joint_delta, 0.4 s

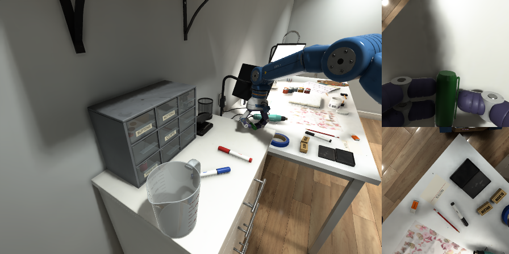R joints 161 0 84 0 -76 -90, 546 -225 251, 0 0 -100, 0 100 0, 126, tips 0 -75 146, 12 74 147, -12 74 147. L joints 119 9 53 -8 -69 -98, 669 321 26, -7 5 -100, 7 100 4, 17, tips 0 19 129, 12 -15 130, -12 -16 130. Torso joints 685. Camera 38 734 438, 85 -17 -50, -20 -98 -1

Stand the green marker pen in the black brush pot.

R500499500501500500500 L510454457291535450485t500497499i500502499m500502499
